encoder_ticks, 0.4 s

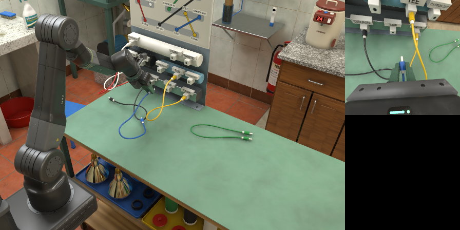R joints -13 35 91 -36 31 35, 659 19 156, 50 -19 -84, 3 -97 24, 15. Torso joints 424. Base. Camera -306 -812 979, 65 47 -60, 60 -80 2
1896,2443,3087,1640,2405,2445,15,424,0,0,2048

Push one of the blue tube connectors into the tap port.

1888,2573,2998,1564,2387,2527,0,424,0,0,2048
